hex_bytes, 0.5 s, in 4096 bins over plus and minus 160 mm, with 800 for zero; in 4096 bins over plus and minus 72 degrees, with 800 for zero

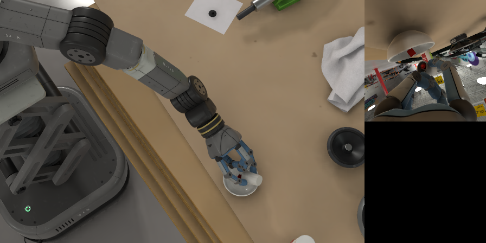R 142 1233 341, 59 43 -68, 52 -85 -10, 0, tips 0 23 80, 17 0 125, 0 -5 96, -17 0 125. Camera 2084, 0 93 36, 100 0 0

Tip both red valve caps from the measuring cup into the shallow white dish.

8007F98017F47F78BCFFF800800800800800800800800800800800800
